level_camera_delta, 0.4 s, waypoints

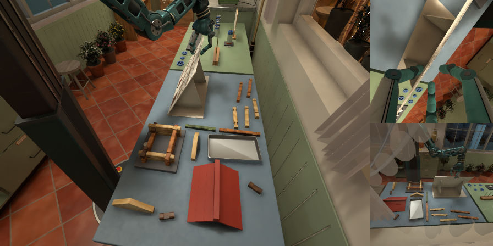R 48 395 902, -25 97 3, -96 -25 15, 40, tips 0 -28 152, 24 14 152, -25 14 152. Base. Camera 666, -2 71 70, 100 3 0

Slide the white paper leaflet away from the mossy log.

R510503499500500500501t500499500i500500501m500500499 B500500500
